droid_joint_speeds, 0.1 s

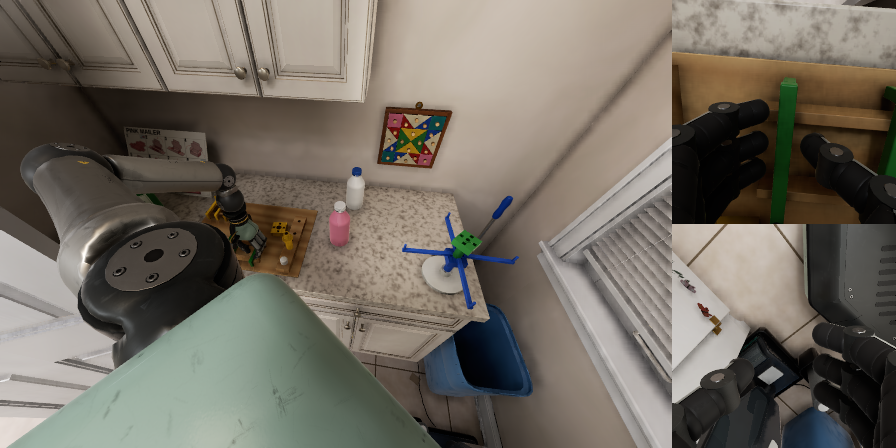R joints 12 30 -122 49 4 -17 27, 60 -326 559, -1 0 -100, 0 100 0, 40, tips 0 -30 145, 23 28 146, 0 28 146, -23 28 146. L joints 85 103 -119 95 -60 3 27, 233 618 978, -5 -10 -99, -58 81 -5, 21, tips 0 21 145, 23 -19 146, 0 -18 146, -23 -19 146. Torso joints 939. Base. Head 45 48. Camera 108 58 1664, 47 47 -74, 70 -71 0

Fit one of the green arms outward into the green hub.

[0.00, 0.00, 0.00, 0.00, 0.00, 0.00, 0.00, 0.68, 0.000, 0.000, 0.000, 0.000, 0.000, 0.000, 0.000, 0.000, 0.000, 0.000, 0.000, 0.000, -0.05, -0.07, -0.11, -0.06, 0.17, 0.03, 0.02, 0.83, 0.000, 0.000, 0.000, 0.000, 0.000, 0.000, 0.000, 0.000, 0.000, 0.000, 0.000, 0.000, 0.000, 0.000, 0.000, 0.00, 0.00, 0.00]
